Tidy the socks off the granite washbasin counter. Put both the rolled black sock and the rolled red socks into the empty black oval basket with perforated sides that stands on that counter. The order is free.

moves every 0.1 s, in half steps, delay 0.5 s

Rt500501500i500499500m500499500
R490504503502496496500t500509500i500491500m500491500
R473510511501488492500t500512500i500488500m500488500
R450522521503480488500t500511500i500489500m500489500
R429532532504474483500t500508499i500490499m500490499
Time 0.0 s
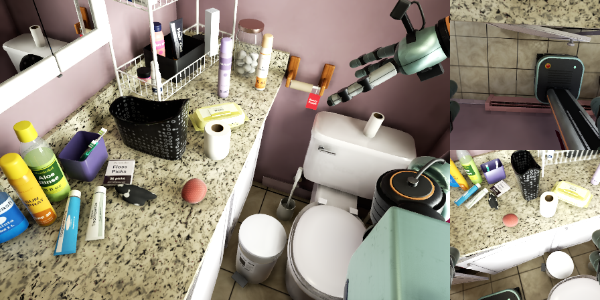C545 R561570370442573535556505583126t500425646i512574647m488574647e650581367 L477604215500600500535500594126t500575645i512426647m488426647e540536168

R415542533504470483500t500507500i500489500m500489500
R413546529502468486500t500506500i500489500m500489500
R412550525503468490500t500506500i500490500m500490500
R412554523501468492500t500507500i500496500m500496500 L502498498
R414554519499472494500t500508500i500496500m500496500
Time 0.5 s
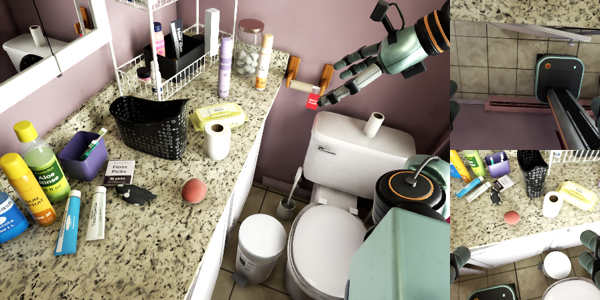C545 R552574374444577530545499589104t500438646i512560647m488560647e641580378 L477604215500600500535500594126t500575645i512426647m488426647e540536168

R421552514500476498500t500499500e426548538
R427550510500480500500i500499500m500499500e421564535
R422554506498480504500t500503500i500499500m500499500e419572531
R418558509496482504500t500504500i500498500m500498500e427572518
R416564509495484507500t500514499i500491499m500491499e427582510
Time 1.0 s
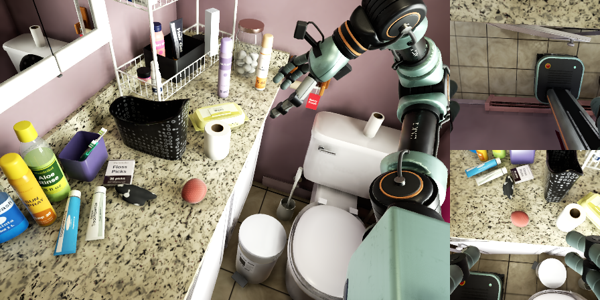C545 R529588380446583514518495598082t500448646i512548647m488548647e616590399 L477604216500600500535500594126t500575645i512426647m488426647e540536168

R418564507493488509500t500501500i500500499m500500499e426590502
R418566505493492509500t500501500i500502500m500502500e427598492
R420566505495494511500t500497500e428596482
R420570505495496511500e435598471
R420572507495500511500
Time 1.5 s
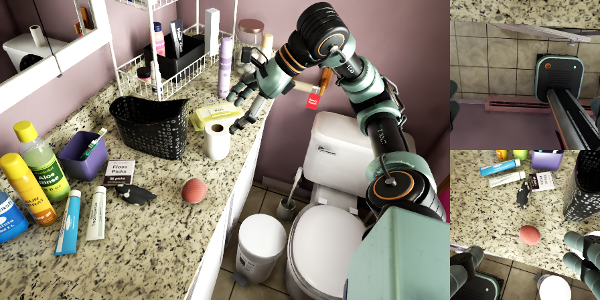C545 R508603383442582502501498600075t500452646i512544647m488544647e596608405 L477604215500600500535500594126t500575645i512426647m488426647e540536168

R424570506497504508500
R424574506497506508500
R428576506499510508500
R430578505499512506500
R432578503500512504500
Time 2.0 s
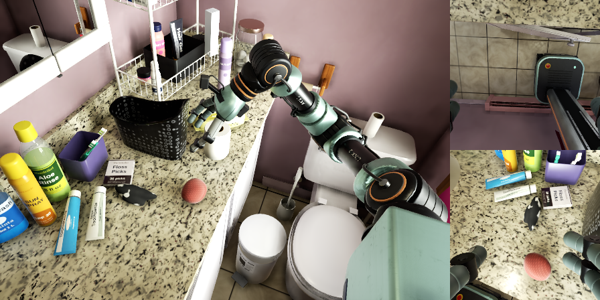C545 R486621385436577494495504600076t500453646i512546647m488546647e578633399 L477604215500600500535500594126t500575645i512426647m488426647e540536168

R434580501504514502500
R440576500506514499500
R450562499508512497500
R464548498506510497500
R475532497506508497500
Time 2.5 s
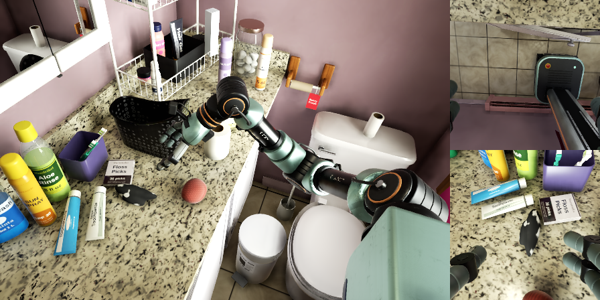C545 R467642386432573497503507600076t500453646i512546647m488546647e563655382 L477604215500600500535500594126t500575645i512426647m488426647e541536168

R490514499
hold
hold
hold
hold
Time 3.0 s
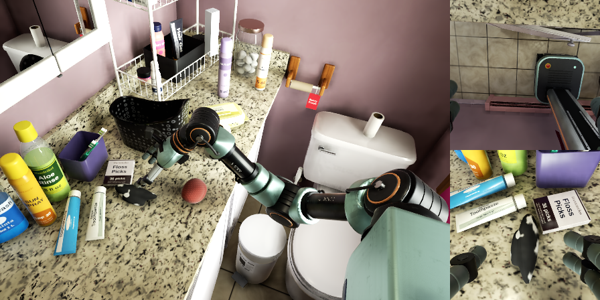C545 R455657386434575507512502599076t500453646i512546647m488546647e553664365 L477604215500600500535500594126t500575645i512426647m488426647e541536168

hold
R504496500
hold
R504496500
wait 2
R496518498t500501500i500499500m500499500
R488540499t500505500i500496500m500496500
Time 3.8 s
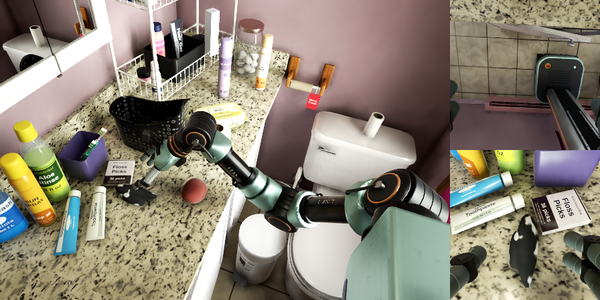C545 R454657386434575508513501599076t500453646i512546647m488546647e552664365 L477604215500600500535500594126t500575645i512426647m488426647e541536168

R480562500t500503500i500497500m500497500
R476572501t500506500i500496500m500496500
R476572501t500500499i500499500m500499500
R480566500500500502500t500499500
R486544500t500498500i500501500m500501500
R492530499
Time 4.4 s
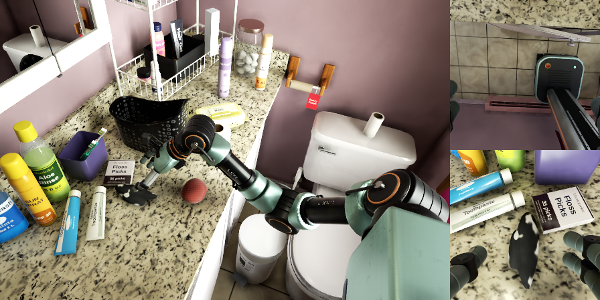C545 R453663386434575508513501599072t500455646i512544647m488544647e553666362 L477604215500600500535500594126t500575645i512426647m488426647e541536168

R496512500
hold
hold
Rt500504500i500496500m500496500
Rt500512500i500488500m500488500
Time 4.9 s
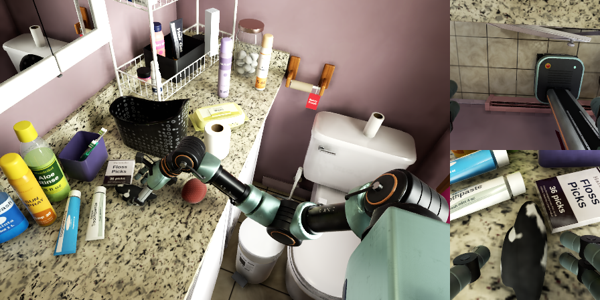C545 R447679386434574507512501599069t500456645i512542647m488542647e553669356 L477604215500600500535500594126t500575645i512426647m488426647e541536168

Rt500512500i500488500m500488500
Rt500512500i500488500m500488500
Rt500512500i500488500m500488500
Rt500512500i500488500m500488500
Rt500507499i500495499m500495499
Rt500517494i500487496m500487496
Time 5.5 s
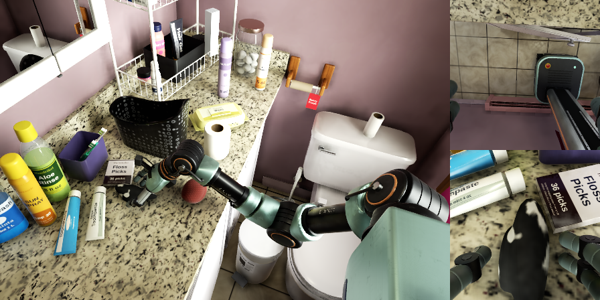C545 R447680386434574508513501599057t500463645i512537647m488537647e553669356 L477604215500600500535500594126t500575645i512426647m488426647e541536168

R502496500t500526489i500480493m500480493
R502482500494506501500t500522491i500482494m500482494
R502464500488514499500t500516494i500487496m500486496
R502442502484522500500t500509497i500492498m500490498
R503430506480526500500t500505499i500496500m500494499
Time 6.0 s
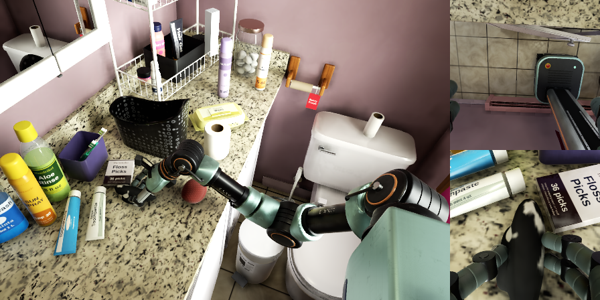C545 R447680386434574508513501599031t500476646i512524647m488524647e553669356 L477604215500600500535500594126t500575645i512426647m488426647e541536168

R501424514476528501500t500503499i500498500m500496499
R501428524476530499500t500502500i500499501m500497500
R500432534476530499500t500502500i500499500m500498500
R500436538476528499500t500502500i500499500m500498500
R501440546478528498500t500502500i500499500m500498500
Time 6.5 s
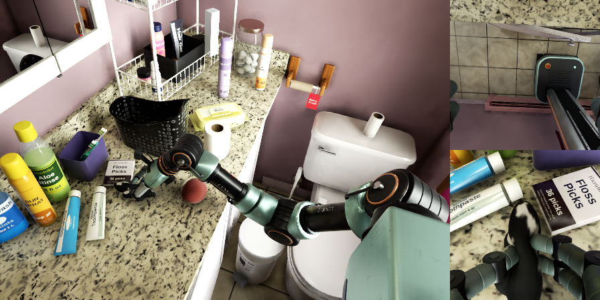C545 R447672386434575508524510597011t500486643i512514644m488516645e549666358 L477604215500600500535500594126t500575645i512426647m488426647e541536168

R499444548478530498500i500499500
R499444550478530498500t500503499
R499446550480530498500
R500448552480532500500t500503499m500497499
R501452550480532500500i500498499
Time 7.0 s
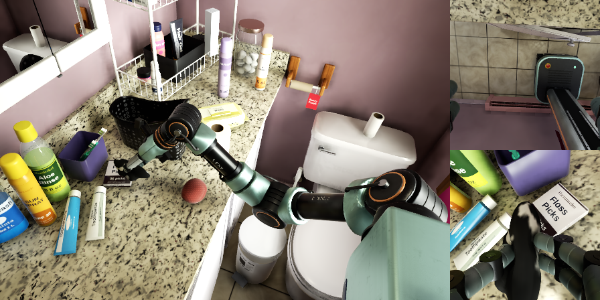C545 R446655394437578508547529583019t500481646i512517646m488518647e542656367 L477604215500600500535500594126t500575645i512426647m488426647e541536168

R504454554482534500500m500498499
R504460554482534500500
R504466556482534500500
R506472560484532500500
R509478563484532502500
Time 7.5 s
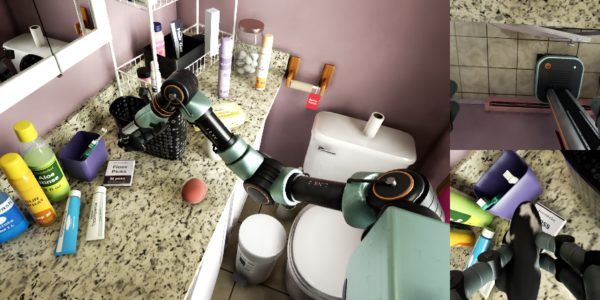C545 R446642407441580510568542560022t500479646i512518647m488519647e536643375 L477604215500600500535500594126t500575645i512426647m488426647e541536168

R509486563482534502500
R511492563482534502500
R511498561484532502500
R512504555486530501500t500503499i500498500
R511506549486526501500
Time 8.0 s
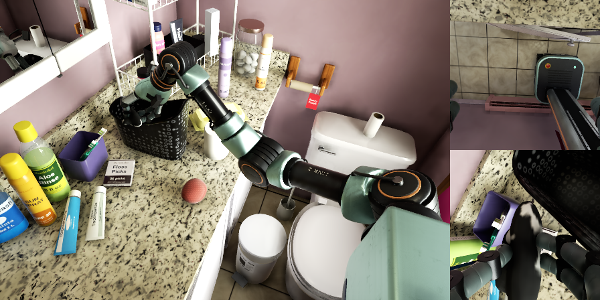C545 R446633422445582513581549531023t500479646i512519647m488520647e533631380 L477604215500600500535500594126t500575645i512426647m488426647e541536168

R510506539488522501500
R509504525492514501500
R505502513496508500500i500497499
hold
hold
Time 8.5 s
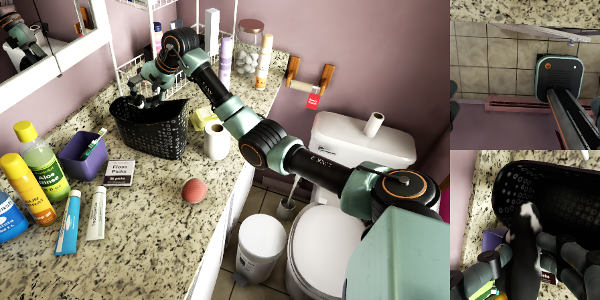C545 R449633438448584516585553499024t500479646i512519647m488520647e532621384 L477604215500600500535500594126t500575645i512426647m488426647e541536168

hold
hold
R498518500
R492538503
R486560503
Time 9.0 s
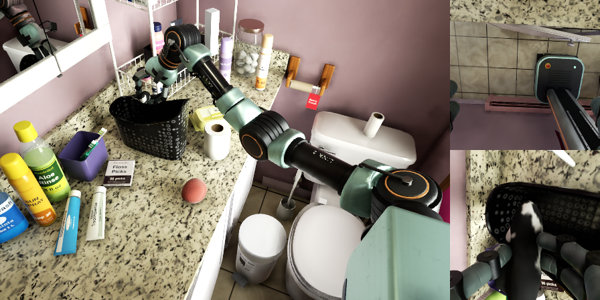C545 R450634443449585516584553489024t500478646i512519647m488520647e532619385 L477604215500600500535500594126t500575645i512426647m488426647e541536168

R481574506
R481580506
R481578506
R484570504
R486560503
R490544503
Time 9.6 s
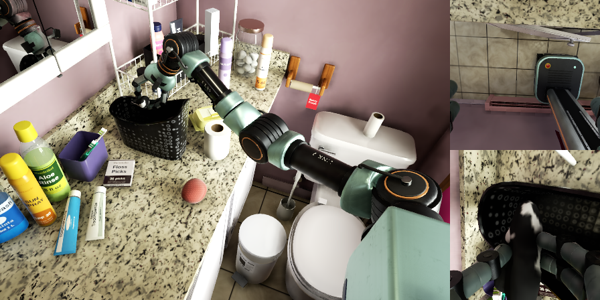C545 R447643444449585516584553489024t500478646i512519647m488520647e532621384 L477604215500600500535500594126t500575645i512426647m488426647e541536168

R494528501
R500512498502498500500
hold
hold
hold
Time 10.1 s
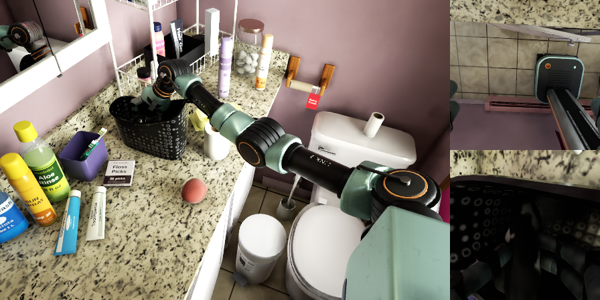C545 R443661445449585515584552489024t500478646i512519647m488520647e530621382 L477604215500600500535500594126t500575645i512426647m488426647e541536168

hold
Rt500502499i500499499m500499499
Rt500495500i500506500m500506500
Rt500488500i500514500m500513500
Rt500487499i500515500m500514500
Rt500489499i500512499m500511499
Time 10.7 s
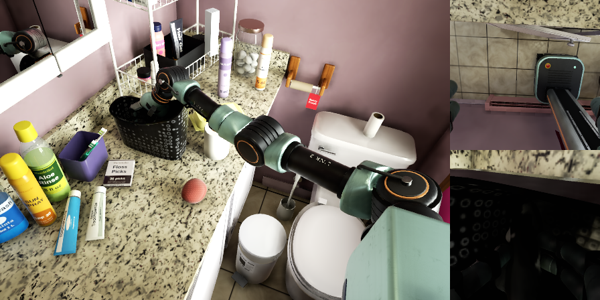C545 R442665446449585516584553490025t500478646i512519647m488520647e529620382 L477604215500600500535500594126t500575645i512426647m488426647e541536168

Rt500495499i500506499
hold
Rm500501500
hold
hold
R508472497t500491500i500508500m500508500
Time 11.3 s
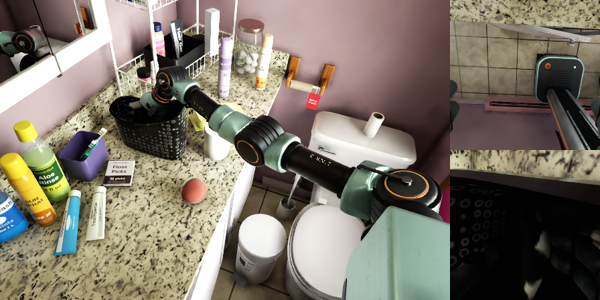C545 R442665446449585516584553490055t500463646i512535647m488535646e529620382 L477604215500600500535500594126t500575645i512426647m488426647e541536168

R515444494t500483500i500517500m500516500
R523416489t500479500i500524500m500524500
R526404483t500481500i500519500m500519500
R526398475504492500500t500487500
R521404468510482499500
R516418458516474498500m500502500
R511432453518468500500t500500499
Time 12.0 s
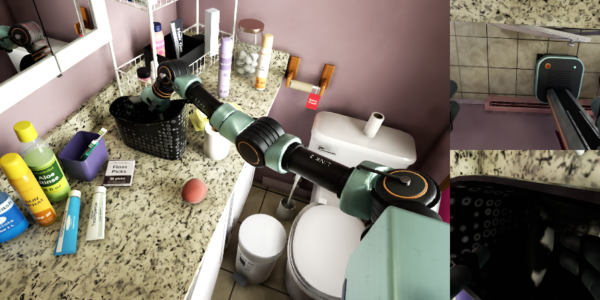C545 R444656445449585516584553490084t500449646i512551647m488550647e531622383 L477604215500600500535500594126t500575645i512426647m488426647e541536168

R508442447518466500500
R508444445518466500500
R508446443518466502500
R508448443518466502500
R515454438518466502500
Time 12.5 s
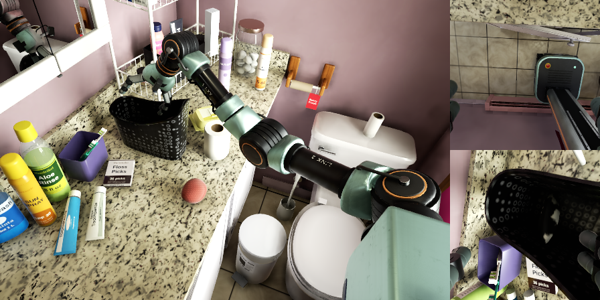C545 R448634436447583516585552509108t500437646i512561647m488562647e533624384 L477604215500600500535500594126t500575645i512426647m488426647e541536168

R525464433518466502500t500500501
R539482431520468500500
R551500430522470500500
R561524433522472500500
R570542436524472497500
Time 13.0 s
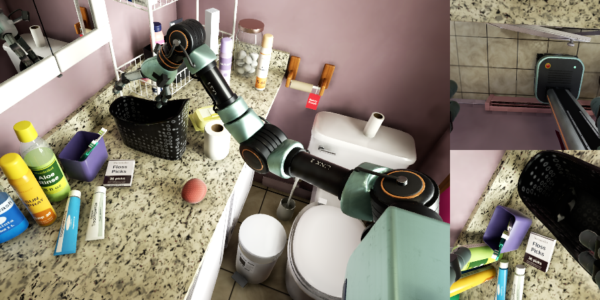C545 R450620422441580513576549542108t500437645i512561647m488562647e533628382 L477604215500600500535500594126t500575645i512426647m488426647e541536168

R574556444524476495500
R575566448523480493500
R574572454523484491500
R572574456521486490500
R574576456521488488500
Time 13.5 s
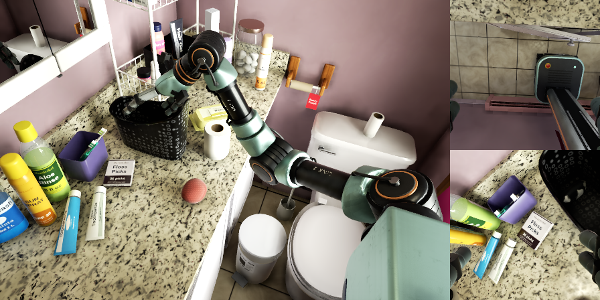C545 R463622404438577514561537570108t500437646i512561647m488562647e545641384 L477604215500600500535500594126t500575645i512426647m488426647e541536168

R572572458521490488500
R568568461519490488500
R561560465517490490500
R546546475513490493500
R532532482510492495500
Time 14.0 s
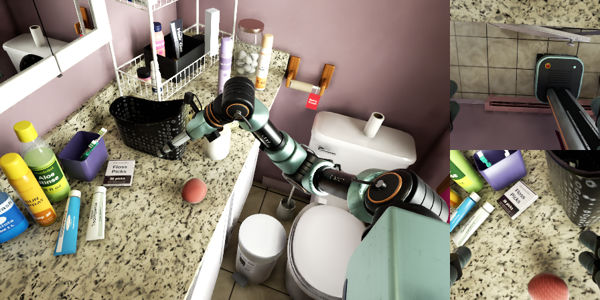C545 R481641393441578521553517583108t500437646i512561647m488562647e571652387 L477604215500600500535500594126t500575645i512426647m488426647e540536168

R517516490504494496500
R508504495
hold
hold
R496518502
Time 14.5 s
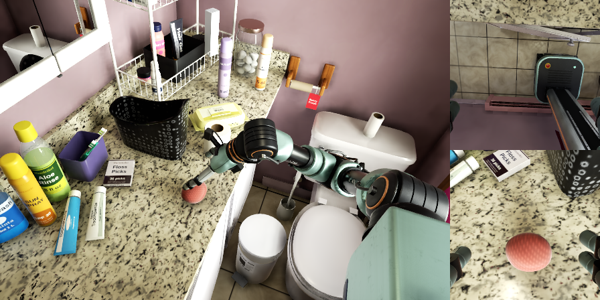C545 R495655385445578528546501589108t500437646i512561647m488562647e591652388 L477604215500600500535500594126t500575645i512426647m488426647e540536168

R490538505t500504500i500497500m500497500
R485560508t500500499i500501500m500501500
R481570508502500502500t500500499i500501500m500499500
R481572508t500499500i500501500
R485560508
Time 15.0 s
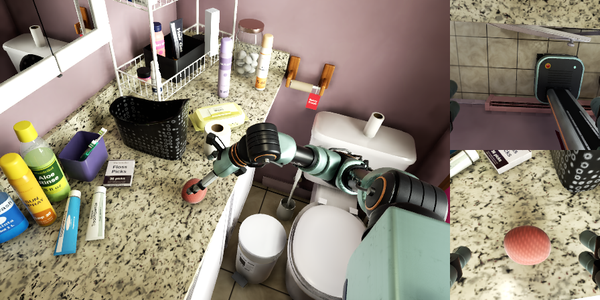C545 R495657385445579527545500589108t500437646i512561647m488562647e592652388 L477604215500600500535500594126t500575645i512426647m488426647e540536168

R491542507
R494528505
R496512500
R500504500
hold
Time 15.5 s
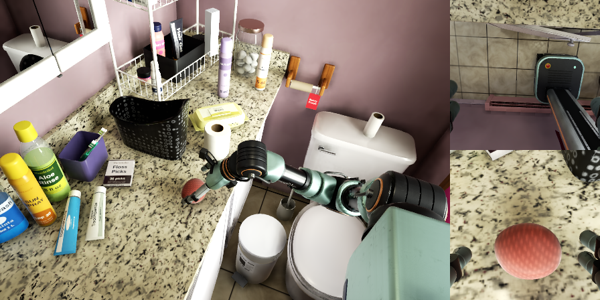C545 R490673387445579528545500589106t500438645i512561647m488561647e592665374 L477604215500600500535500594126t500575645i512426647m488426647e540536168

hold
Rt500504500i500496500m500496500
Rt500512500i500489500m500488500
Ri500489500
Rt500509500i500489500m500488500
Ri500489500m500488500
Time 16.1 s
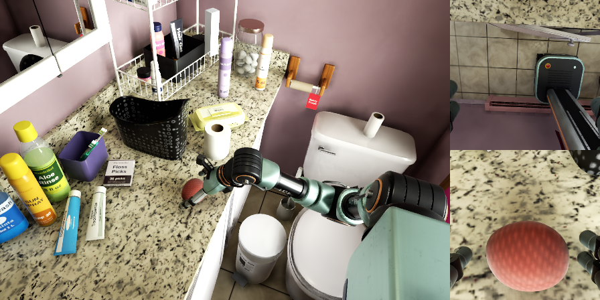C545 R489677388445579528545500589106t500438646i512561647m488561647e592667371 L477604215500600500535500594126t500575645i512426647m488426647e540536168

Rt500504500i500488500m500488500
Rt500505500i500488500m500488500
Rt500508500i500489500m500495500
Rt500509500i500495500m500495500
Rt500510500i500496500m500495500
Rt500506500i500499500m500499500
